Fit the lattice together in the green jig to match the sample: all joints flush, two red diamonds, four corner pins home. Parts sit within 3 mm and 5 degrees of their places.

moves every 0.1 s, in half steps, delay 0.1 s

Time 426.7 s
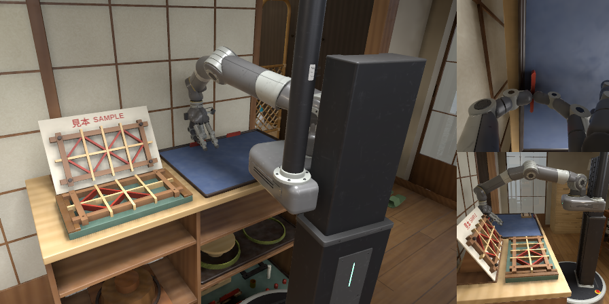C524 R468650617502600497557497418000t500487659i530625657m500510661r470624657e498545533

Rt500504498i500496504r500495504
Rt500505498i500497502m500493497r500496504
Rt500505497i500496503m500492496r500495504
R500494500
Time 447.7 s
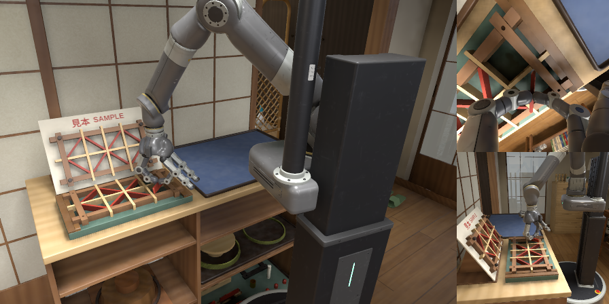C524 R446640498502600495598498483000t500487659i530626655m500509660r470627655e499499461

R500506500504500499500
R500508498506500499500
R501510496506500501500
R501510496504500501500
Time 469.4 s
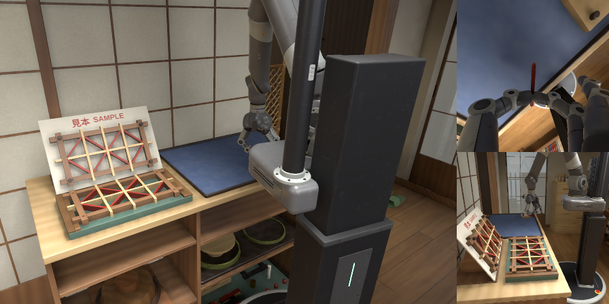C524 R530632547504600499598496481000t500487658i530594676m500510660r470595676e531480495

R384500454499438502500
R384500454500436502500
R382500452500436502500
R384500452499436502500
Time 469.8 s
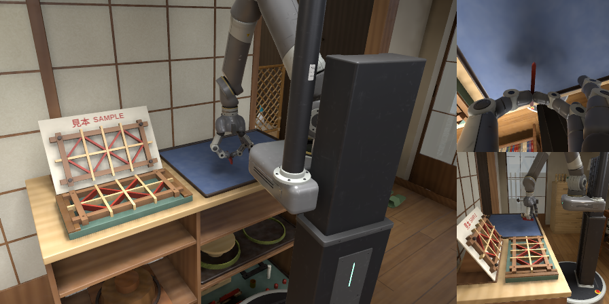C524 R504632537504600502595496530000t500487658i530595676m500510660r470595676e526481487

R384500454498436500500
R384500454498438500500
R384500452499438502500
R384500454499438502500
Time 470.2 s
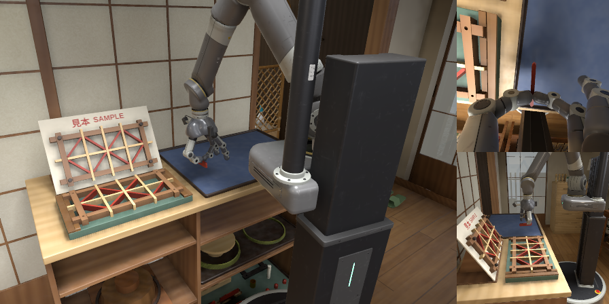C524 R478632527503600502570496571000t500487658i530595676m500510660r470595676e518484483

R384498454499440502500
R386500455500446502500
R393502458500454502500
R413512463499466502500
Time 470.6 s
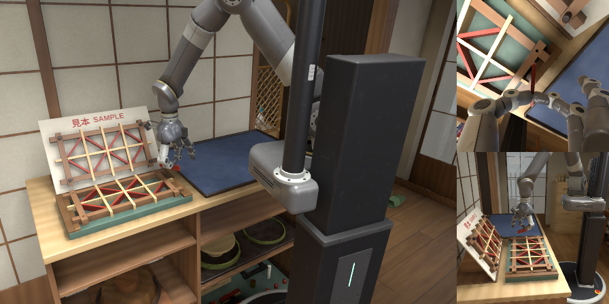C524 R452632517502600503533496594000t500487658i530595676m500510660r470595676e510489480

R436522474499478502500
R466526488500488502500
R486524495
R498514500499498502500
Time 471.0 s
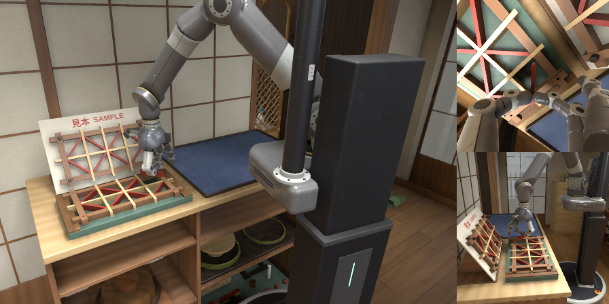C524 R440637512501600503518496598000t500487658i530595676m500510660r470595676e502496480

R500504502
R500500502500500500500
hold
hold
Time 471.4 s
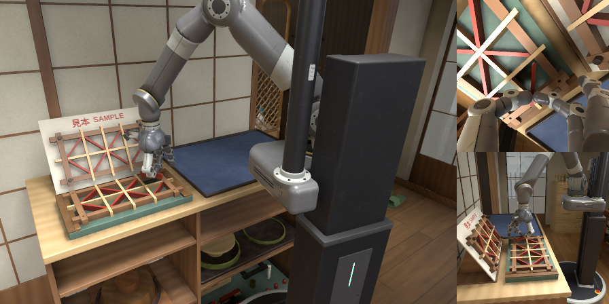C524 R440638512501600503517497598000t500487658i530595676m500510660r470595676e501497480

Ri500507497m500479486r500508496
Ri500513493r500513493
Ri500513493r500513492
Ri500513492r500513492
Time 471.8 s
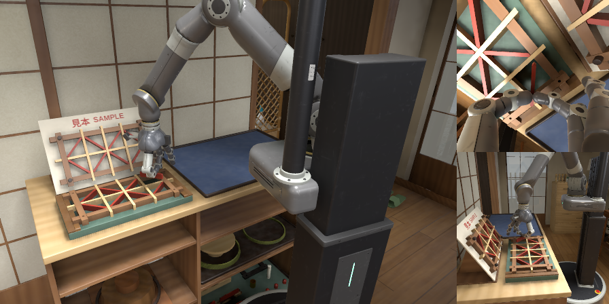C524 R440638512501600503517497598000t500487658i530603672m500510660r470604671e500497480

Ri500513491r500513491
Ri500512491r500512491
Ri500509493r500511491
Ri500506496
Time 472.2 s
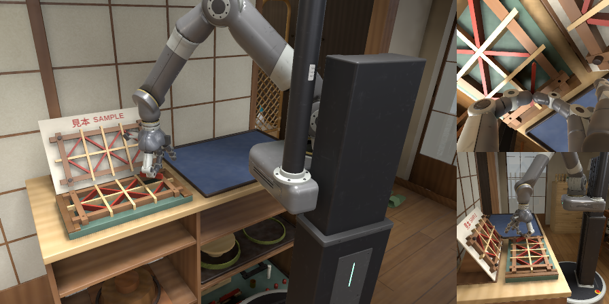C524 R440638512501600503517497598000t500487658i530618662m500510660r470619661e501497480

hold
hold
R500502500500502498500
R498504499497502497500
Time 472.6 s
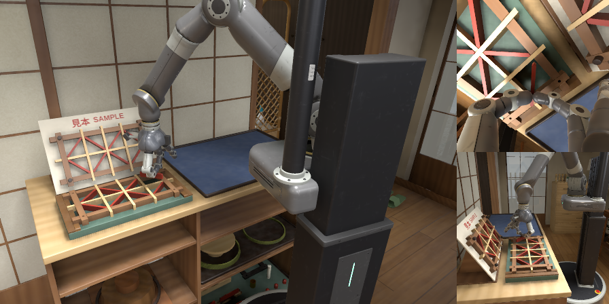C524 R440638512501600503517497598000t500487658i530623659m500510660r470625657e500497480

R496506499497500495500
R496506501499500494500
R496506501
R494504501
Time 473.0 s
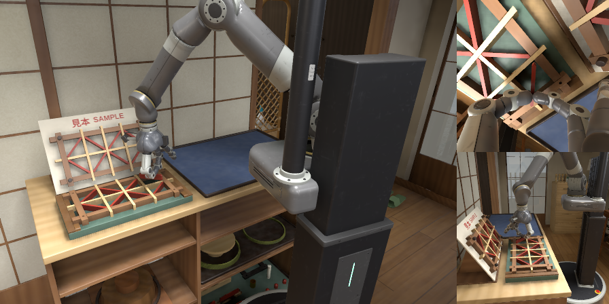C524 R439640512505600501518498598000t500487658i530623659m500510660r470625657e498500481

R496502501
R498502500
R500504500501500504500
R502508500501500506500
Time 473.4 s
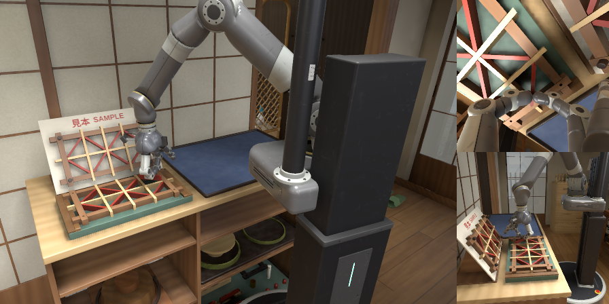C524 R438640512504600502518498598000t500487658i530623659m500510660r470625657e497501481

R502508500501500506500
R502510500501500504500
R502510500
R502510500
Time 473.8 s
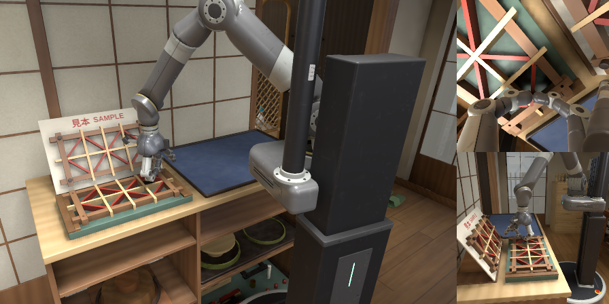C524 R439642512501600503518497598000t500487658i530623659m500510660r470625657e498500481

R502510500
R502510500
R502508500
R500504500
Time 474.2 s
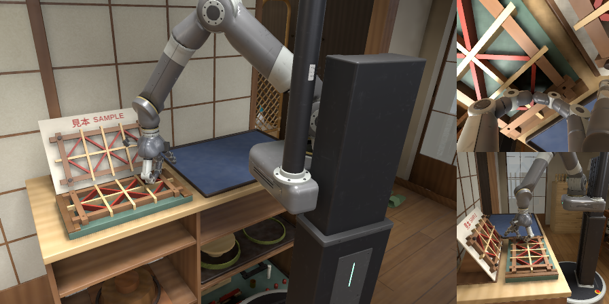C524 R439644512501600502518497598000t500487658i530623659m500510660r470625657e497501482

R500502500
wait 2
Rt500507495i500502498m500489493
Rt500500501i500499500m500499500
R500500500t500498500i500500501m500501500
Rt500497500m500503500
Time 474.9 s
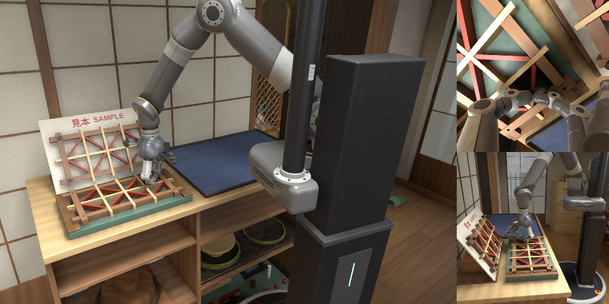C524 R439645512501600502518497598000t500487658i530623658m500510660r470625657e497501482

Rt500495500m500505500
Rt500494500i500499500m500506500
Rt500494500i500501499
Rt500495500i500503497
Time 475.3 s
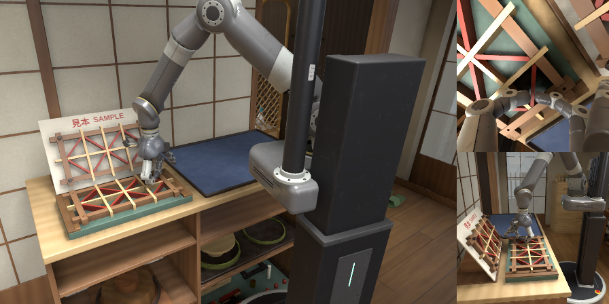C524 R439645512501600502518497598006t500484658i530623659m500513660r470625657e497501482

Rt500496501
R502500500
Rt500497501i500505496
hold
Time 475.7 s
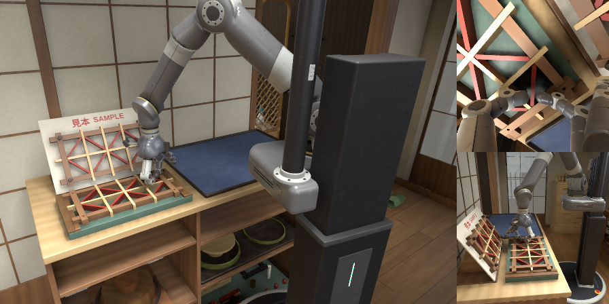C524 R439645512501600502518498598013t500480657i530621660m500517660r470625657e497501482

Rt500498501i500503497
hold
hold
R500486500t500497502m500502500
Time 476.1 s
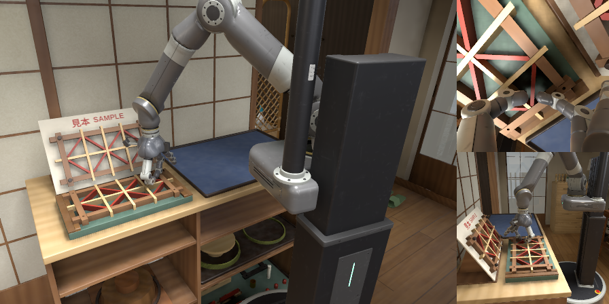C524 R439645512501600502518498598014t500480657i530625657m500517660r470625657e497501482

R502472501
R514464507500500502500t500499501
R530468515t500501500
R555480530t500502499
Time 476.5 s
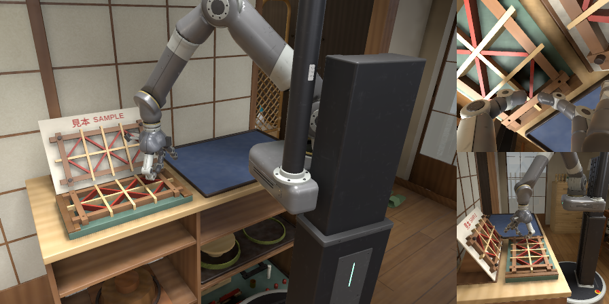C524 R441639513500600502518498598018t500477659i530625656m500518660r470625657e500498481

R578492543
R597498551
R606500557
R609500558
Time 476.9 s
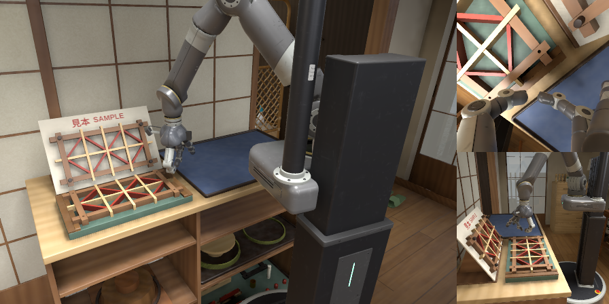C524 R456637521500600502518498598016t500479658i530625656m500518661r470625657e509491486

R611500558
R610500556
R610500556
R608500556
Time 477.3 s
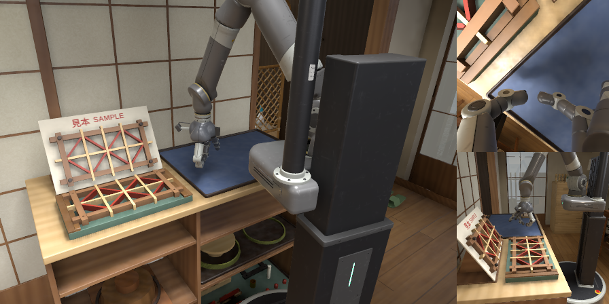C524 R484637535499600502518498598016t500479658i530625656m500518661r470625656e520485494

R611500558501500498500
R611500558
R610500556
R608498556
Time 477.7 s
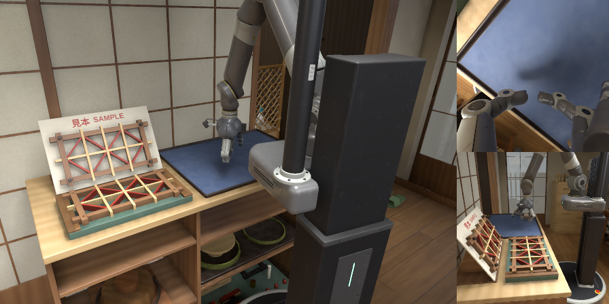C524 R508637547500600503518497598016t500479658i530625656m500518661r470625656e531482502

R609500558
R611500558
R610500556
R608500556
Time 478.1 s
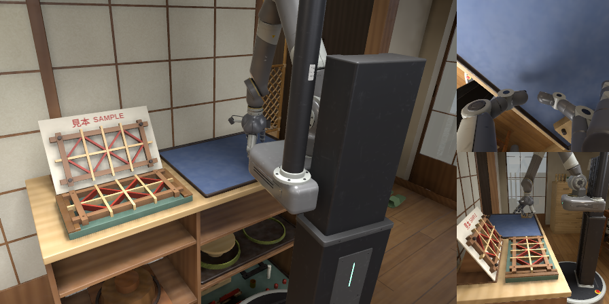C524 R533637560500600503518497598016t500479658i530625656m500518661r470625656e543482511

R608500556
R609500558
R609500558501500498500
R610500556
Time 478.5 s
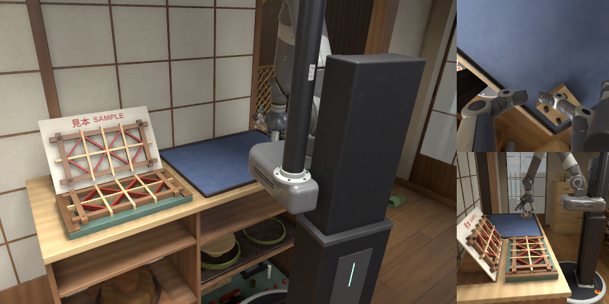C524 R554637571500600503518497598016t500479658i530625656m500518661r470625656e555483519

R608500554
R597500551
R583504544
R556510530502500500500
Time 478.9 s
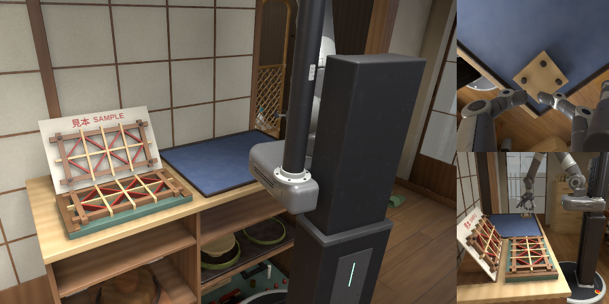C524 R580637584500600503517497598016t500479658i530625656m500518661r470625656e566487526

R535516516
R516512508
hold
hold
